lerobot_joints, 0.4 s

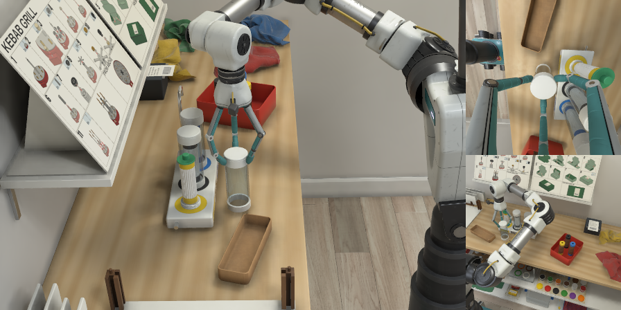R joints 126 28 -110 93 -64 84 -95, 517 -31 151, 0 0 -100, 90 -43 0, 52, tips 0 -32 199, 28 16 199, -29 17 200. Torso joints 270. Base. Camera 401 1331 1042, 8 -84 -54, -100 -6 -5
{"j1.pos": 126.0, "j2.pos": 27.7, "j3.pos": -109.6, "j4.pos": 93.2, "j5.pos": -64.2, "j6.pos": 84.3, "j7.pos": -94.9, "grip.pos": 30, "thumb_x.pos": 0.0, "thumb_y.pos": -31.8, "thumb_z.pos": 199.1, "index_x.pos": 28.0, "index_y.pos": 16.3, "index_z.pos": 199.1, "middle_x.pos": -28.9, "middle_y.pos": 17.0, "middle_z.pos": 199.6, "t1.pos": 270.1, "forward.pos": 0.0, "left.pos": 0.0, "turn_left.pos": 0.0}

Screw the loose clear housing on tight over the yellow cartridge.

{"j1.pos": 131.0, "j2.pos": 25.8, "j3.pos": -105.4, "j4.pos": 85.7, "j5.pos": -59.5, "j6.pos": 93.7, "j7.pos": -104.0, "grip.pos": 21, "thumb_x.pos": 0.0, "thumb_y.pos": -21.0, "thumb_z.pos": 196.8, "index_x.pos": 14.9, "index_y.pos": 8.8, "index_z.pos": 195.7, "middle_x.pos": -14.7, "middle_y.pos": 8.2, "middle_z.pos": 196.0, "t1.pos": 269.9, "forward.pos": 0.0, "left.pos": 0.0, "turn_left.pos": 0.0}
